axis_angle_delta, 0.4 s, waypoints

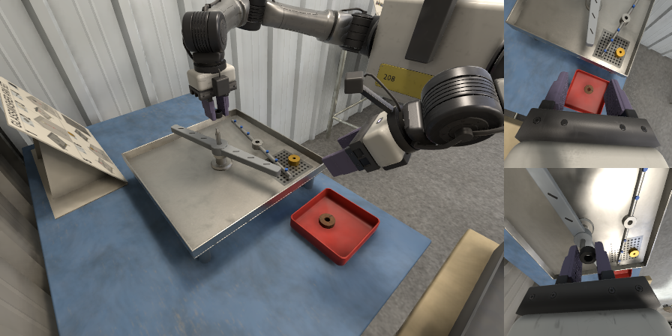R 615 -225 220, -1 0 -100, -100 4 1, 25. L 553 87 232, 18 -68 -71, -97 -26 0, 60. Camera 895 267 506, -47 -60 -64, -77 63 -3

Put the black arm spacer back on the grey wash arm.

right position: 1.6 1.9 -1.3; rotation: 0.00 -1.00 0.00 0.4; gripper: 1.1
left position: 0.0 0.0 0.0; rotation: -0.95 0.28 -0.13 0.1
